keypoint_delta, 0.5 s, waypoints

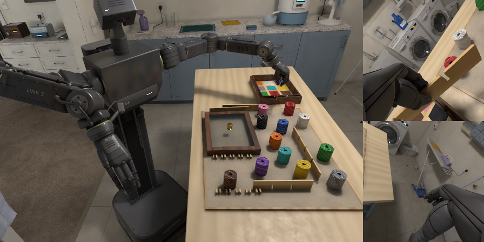R -174 453 409, 0 100 0, 65 0 -76, 81, tips 13 -10 103, 18 89 104, 3 90 105, -11 90 102, -24 88 86. L 474 591 1099, 3 100 4, -92 1 40, 1, tips 13 -33 104, 20 -46 105, 5 -46 105, -9 -36 47, -18 -35 43. Base. Camera 723, -4 59 81, 100 7 0

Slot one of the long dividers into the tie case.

R500500500 L557518621505500498499499511t501490496i498506497m500506497r500501501l500500500 B500500500
